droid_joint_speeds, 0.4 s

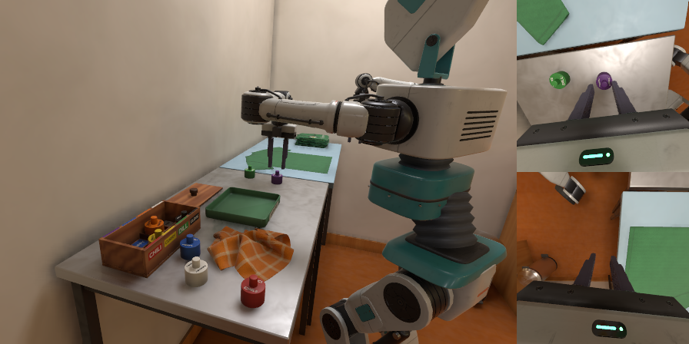R joints 103 45 -89 96 -80 99 -71, 476 -226 158, 0 0 -100, 84 54 0, 35. L joints 92 36 -90 88 -88 91 3, 512 180 77, 0 0 -100, -76 -65 0, 44. Torso joints 293. Base. Camera -367 820 396, 80 -51 -31, -52 -85 4

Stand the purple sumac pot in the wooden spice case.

[0.00, 0.00, 0.00, 0.00, 0.00, -0.01, 0.00, 0.72, -0.09, -0.02, -0.09, 0.01, -0.07, -0.14, 0.03, 0.66, 0.003, 0.000, 0.000, 0.000]
